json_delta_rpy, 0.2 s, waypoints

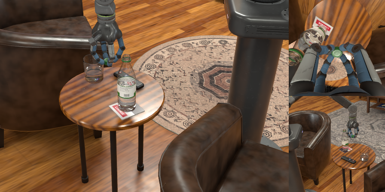R 553 213 673, 0 -1 -100, 41 -91 1, 26, tips 0 -19 146, 20 0 146, 0 22 146, -22 0 146. Camera 354 1509 1433, 4 -82 -57, -100 -7 2

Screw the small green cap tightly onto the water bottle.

{"arm": {"position": {"x": -14.3, "y": 18.5, "z": 54.0}, "rotation": {"roll": 0.7, "pitch": 0.8, "yaw": 16.0}, "grip": 0.07, "thumb": {"thumb_x": 0.0, "thumb_y": 13.0, "thumb_z": -6.9}, "index": {"index_x": -18.7, "index_y": -0.1, "index_z": -9.7}, "middle": {"middle_x": -2.0, "middle_y": -20.0, "middle_z": -10.0}, "ring": {"ring_x": 18.0, "ring_y": 2.0, "ring_z": -9.0}}}
